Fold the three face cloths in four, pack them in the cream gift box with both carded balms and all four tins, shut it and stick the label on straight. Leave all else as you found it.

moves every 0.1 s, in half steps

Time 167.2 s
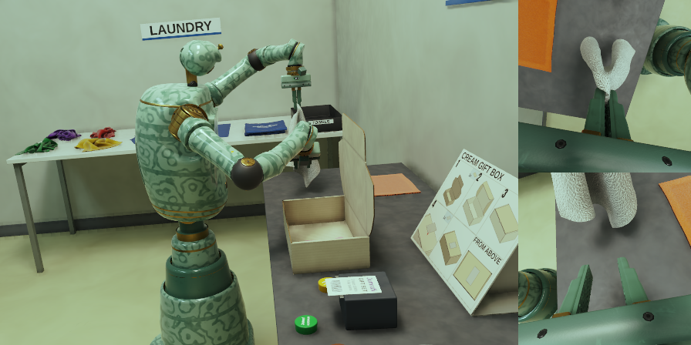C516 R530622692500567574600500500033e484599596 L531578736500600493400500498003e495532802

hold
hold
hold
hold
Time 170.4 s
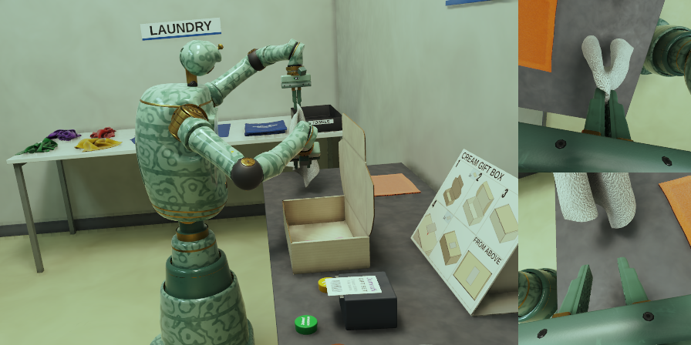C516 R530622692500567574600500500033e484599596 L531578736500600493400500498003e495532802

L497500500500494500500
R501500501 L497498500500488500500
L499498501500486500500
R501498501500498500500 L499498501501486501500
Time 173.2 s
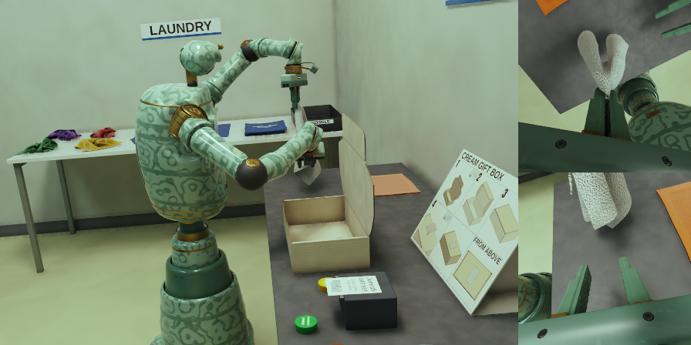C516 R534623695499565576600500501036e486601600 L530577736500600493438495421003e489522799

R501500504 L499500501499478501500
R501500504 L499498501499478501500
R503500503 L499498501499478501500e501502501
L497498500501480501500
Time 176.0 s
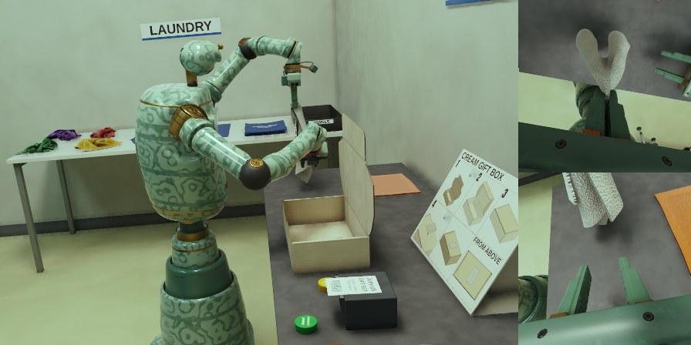C516 R537623697498564577600500502036e489602603 L529577736500600493502493400003e487520799

hold
hold
hold
hold
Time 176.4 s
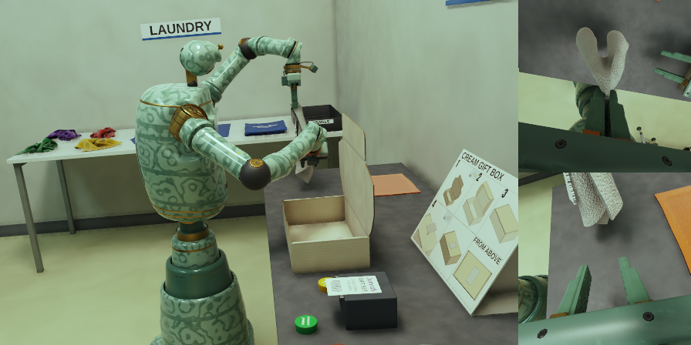C516 R537623697498564577600500502036e489602603 L529577736500600493502493400003e487520799

hold
hold
hold
hold
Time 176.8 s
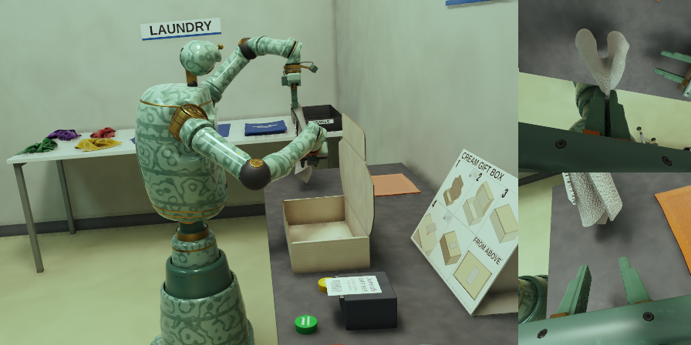C516 R537623697498564577600500502036e489602603 L529577736500600493502493400003e487520799

hold
hold
hold
hold
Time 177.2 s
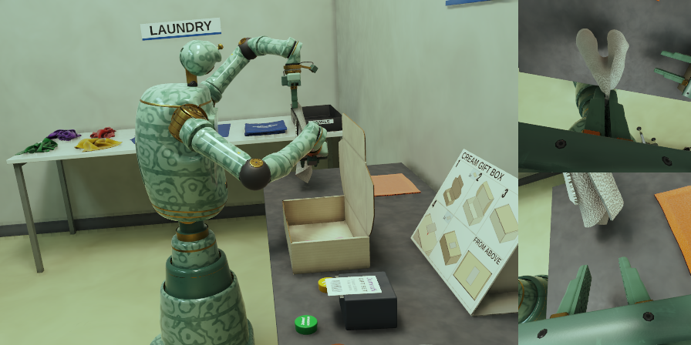C516 R537623697498564577600500502036e489602603 L529577736500600493502493400003e487520799

hold
hold
hold
hold
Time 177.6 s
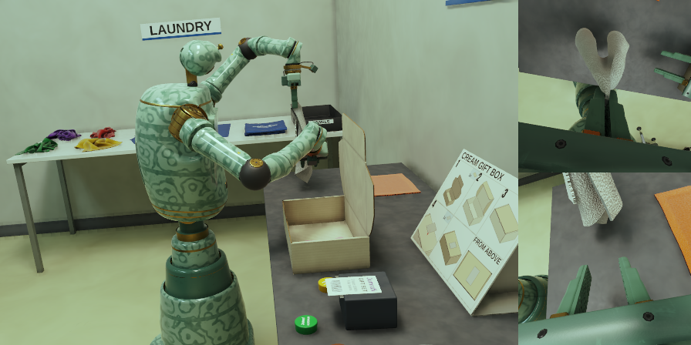C516 R537623697498564577600500502036e489602603 L529577736500600493502493400003e487520799

hold
hold
hold
hold
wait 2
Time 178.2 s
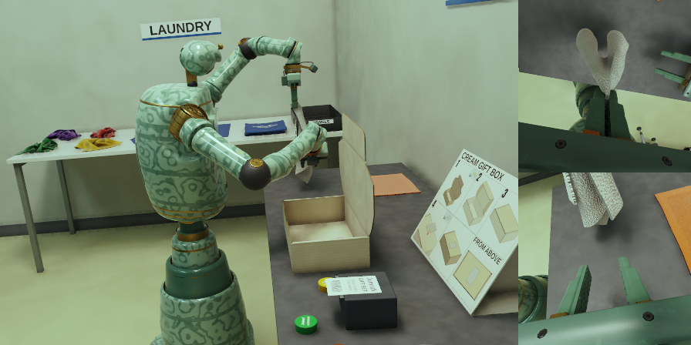C516 R537623697498564577600500502036e489602603 L529577736500600493502493400003e487520799

hold
hold
hold
hold
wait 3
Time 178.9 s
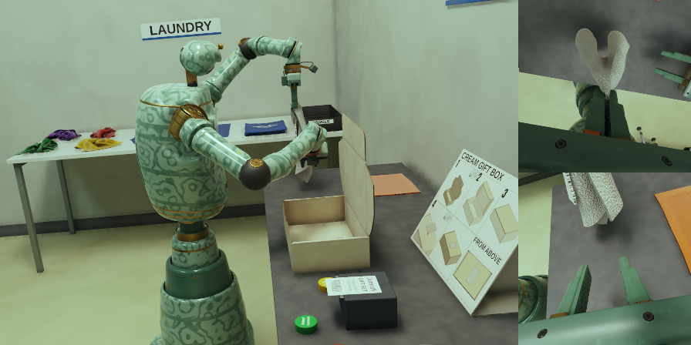C516 R537623697498564577600500502036e489602603 L529577736500600493502493400003e487520799

hold
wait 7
R498500510500506500500
R502500520500512500500
R502500526500516500500
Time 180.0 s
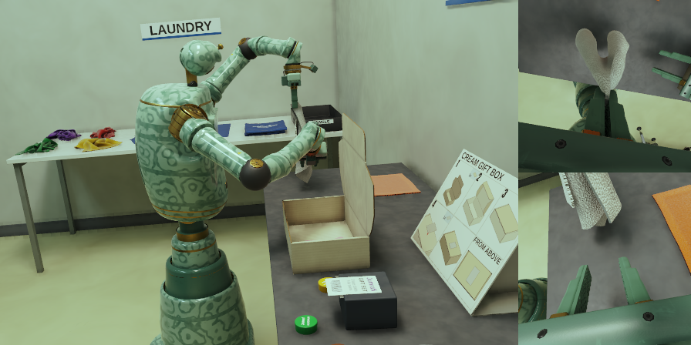C516 R537623699501564577600501498036e489602603 L529577736500600493502493400003e487520799

R503500527499518499500
R503500530500520497500
R504498531501522499503
R504500531500522500500
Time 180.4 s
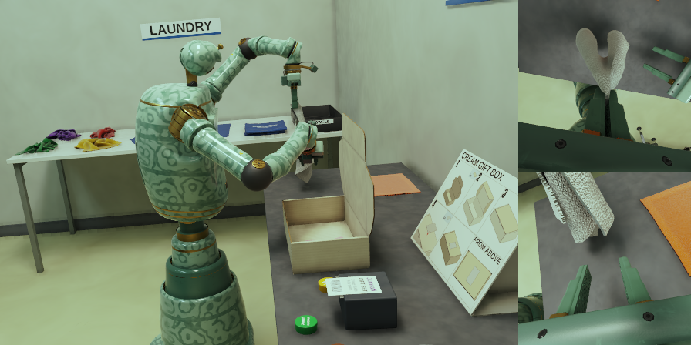C516 R538623705513564576599500484039e490603605 L529577736500600493502493400003e487520799

R506502533500524500500
R509502533500524500500
R507500534500524500500
R509502533499522499500
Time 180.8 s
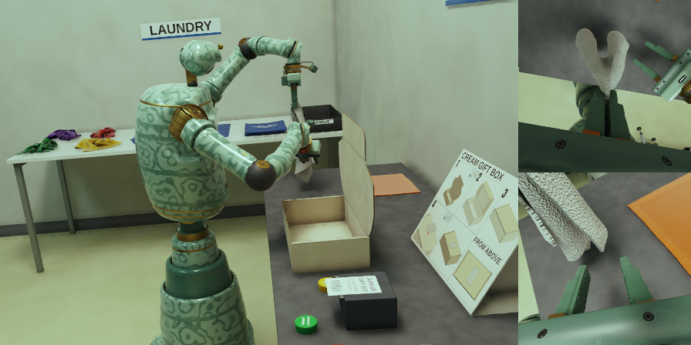C516 R540624713525564572594500467039e493605610 L529577736500600493502493400003e487520799

R507502534500518497500
R507504531
R507506529500504500500
R507508526
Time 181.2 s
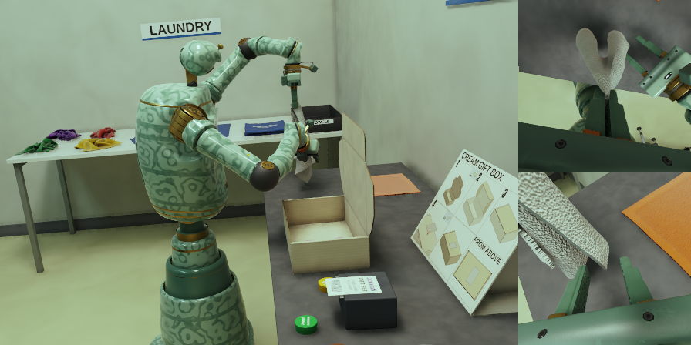C516 R541625719531564570591500459039e496607616 L529577736500600493502493400003e487520799

R506508524
R506508521
R505508520
R504506513
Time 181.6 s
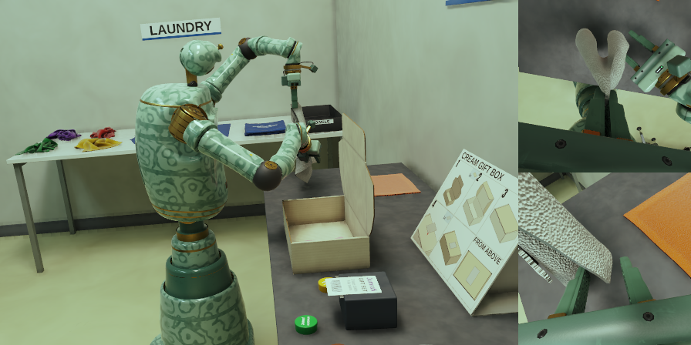C516 R543627724531564570591500459039e497609621 L529577736500600493502493400003e487520799

hold
hold
R499498499
hold
hold
R500498500
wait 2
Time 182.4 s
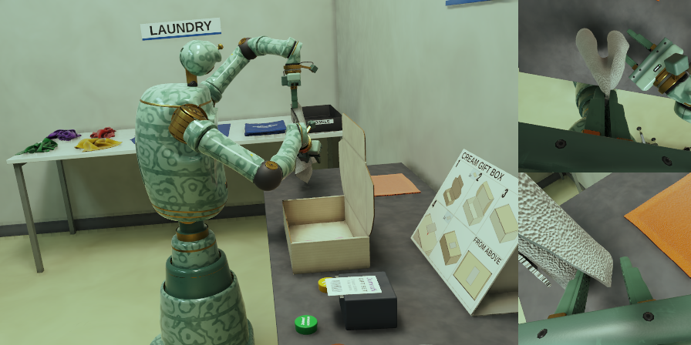C516 R543627725531564570591500459039e498609621 L529577736500600493502493400003e487520799

R499498499
hold
hold
R500500500500500500481
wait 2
